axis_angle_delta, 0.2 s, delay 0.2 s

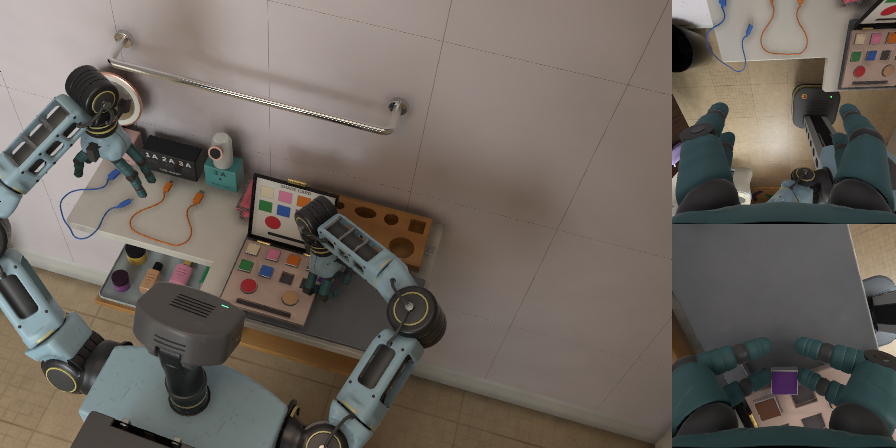R 473 -125 32, -8 -27 -96, -95 30 0, 19, tips 19 -18 108, 19 17 108, -19 21 109, -19 -20 109. L 392 309 321, 0 0 -100, 0 -100 0, 112, tips 19 66 131, 19 -66 131, -19 -66 131, -19 66 131. Base. Camera -403 -338 1525, 57 15 -81, 32 -94 6

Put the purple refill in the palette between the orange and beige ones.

right position: -2.4 6.7 0.3; rotation: 0.06 -0.05 -1.00 43.9; gripper: 2.0; thumb: 0.0 -0.1 0.1; index: 0.0 0.1 0.1; middle: 0.0 -0.4 0.0; ring: 0.0 0.2 0.1
left position: 0.0 0.0 0.0
base: 0.0 0.0 0.0
